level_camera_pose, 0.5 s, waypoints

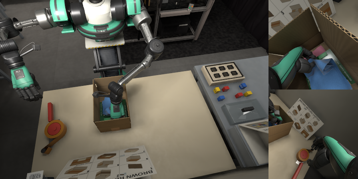R -450 616 352, 3 100 -9, 42 -10 -90, 45, tips 15 17 125, 21 77 125, 4 77 126, -12 77 121, -28 79 110. L -120 850 333, -15 95 26, -12 -28 95, 0, tips 14 -50 120, 26 -57 126, 3 -59 127, -13 -50 121, -28 -52 109. Base. Camera 1711, 0 86 51, 100 0 0
R387654338503600491542490410045t500500500i500500500m500500500r500500500l500500500 L470713333485595526488472595000t500500500i500500500m500500500r500500500l500500500 B500500500

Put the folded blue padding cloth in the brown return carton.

Rm500499500l500499500 L470713333486597521488477597024t502522505i494491499m501494498r500486500l500487500
